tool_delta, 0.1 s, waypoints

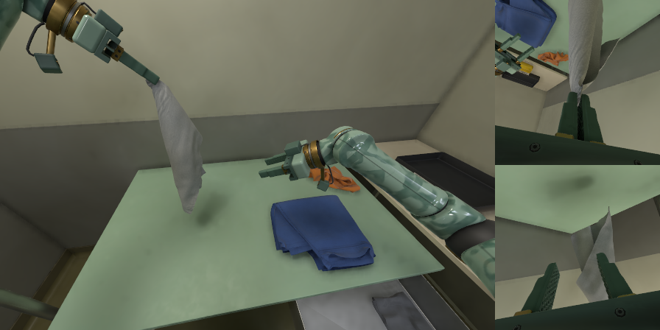R 56 301 374, -79 53 31, -36 0 -93, 51. L -219 75 421, 58 71 39, -55 0 83, 3. Base. Head -8 38. Camera 1406, 0 62 79, 100 0 0

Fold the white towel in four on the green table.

R500500500500501500499 L500499499499500499501 B499500501 E500502
